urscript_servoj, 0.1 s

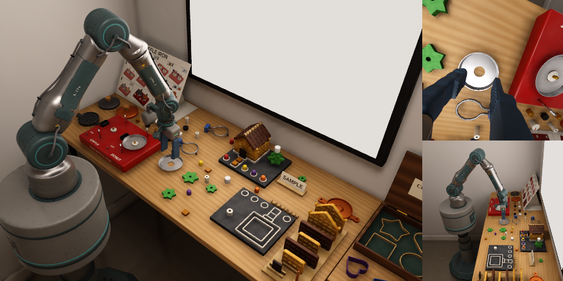R joints 5 36 120 17 26 -26, 485 -4 74, -2 13 -99, -9 99 13, 50. Torso joints 271. Base. Camera -216 -1058 1139, 52 57 -63, 74 -67 0
servoj([0.0808, 0.6344, 2.0993, 0.3039, 0.4507, -0.4522])
rq_move(112)
set_torso([0.271])
set_base([0.000, 0.000, 0.0000])

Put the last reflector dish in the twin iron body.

servoj([0.0798, 0.6584, 2.0965, 0.3130, 0.4332, -0.4797])
set_base([0.000, 0.000, -0.0002])
